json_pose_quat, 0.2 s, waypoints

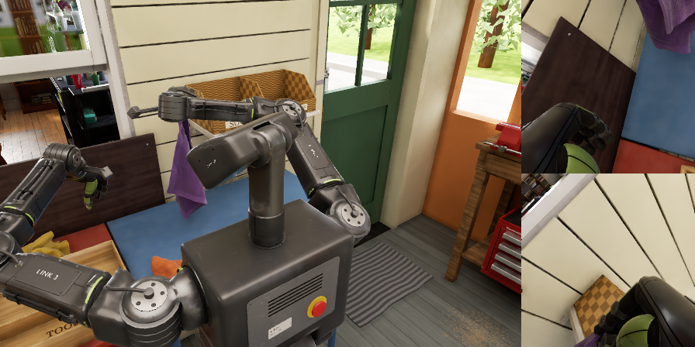R 581 -67 1204, 54 -36 -76, 72 -28 64, 0, tips 11 38 125, 22 48 125, 3 51 127, -12 47 122, -28 49 109. L 607 219 988, 16 15 -98, -74 67 -2, 38, tips 15 -20 124, 21 -73 125, 4 -73 125, -12 -74 122, -28 -76 109. Base. Camera -412 290 1536, 75 -48 -46, -55 -84 -2
{"right": {"position": [0.581, -0.067, 1.204], "rotation": [0.316, 0.789, 0.509, 0.136], "gripper": 0.000, "thumb": [0.011, 0.038, 0.125], "index": [0.022, 0.048, 0.125], "middle": [0.003, 0.051, 0.127], "ring": [-0.012, 0.047, 0.122], "little": [-0.028, 0.049, 0.109]}, "left": {"position": [0.607, 0.219, 0.988], "rotation": [0.105, -0.404, 0.908, 0.038], "gripper": 0.038, "thumb": [0.015, -0.020, 0.124], "index": [0.021, -0.073, 0.125], "middle": [0.004, -0.073, 0.125], "ring": [-0.012, -0.074, 0.122], "little": [-0.028, -0.076, 0.109]}, "base": [0.000, 0.000, 0.000]}

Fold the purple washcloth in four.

{"right": {"position": [0.581, -0.067, 1.203], "thumb": [0.019, 0.073, 0.109], "index": [0.019, 0.030, 0.117], "middle": [0.005, 0.041, 0.121]}, "left": {"position": [0.606, 0.190, 0.998], "rotation": [-0.018, -0.437, 0.899, -0.014]}}
